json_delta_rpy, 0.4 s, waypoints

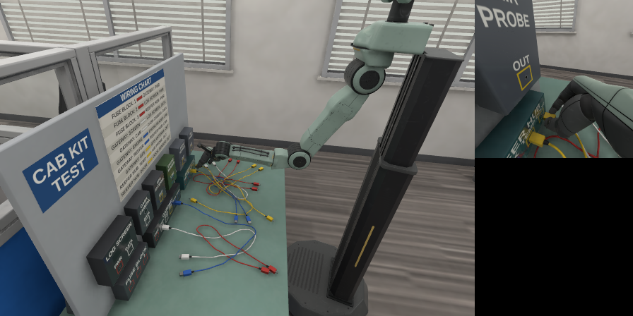R 752 86 51, 55 16 -82, 27 -96 0, 2, tips 22 41 148, 22 69 150, 8 54 75, -14 52 68. Base. Camera 145 1074 816, 31 -79 -53, -92 -39 4

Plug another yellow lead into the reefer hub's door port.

{"arm": {"position": {"x": 4.4, "y": 2.9, "z": -0.4}, "rotation": {"roll": 0.0, "pitch": 0.0, "yaw": -2.7}, "grip": 0.00, "thumb": {"thumb_x": 4.0, "thumb_y": 35.3, "thumb_z": -15.4}, "index": {"index_x": 6.3, "index_y": -36.0, "index_z": -18.9}, "middle": {"middle_x": 0.0, "middle_y": 0.2, "middle_z": -0.4}, "ring": {"ring_x": 0.0, "ring_y": 0.0, "ring_z": 0.1}}}
